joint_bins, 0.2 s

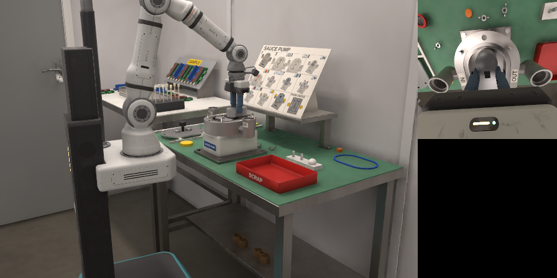R joints 5 6 122 0 52 -13, 453 -33 182, -1 0 -100, 14 -99 0, 32. Torso joints 420. Base. Camera -307 -1525 529, 38 89 -27, 92 -40 -2

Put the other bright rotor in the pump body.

128 129 129 128 125 128 56 128 128 128 128
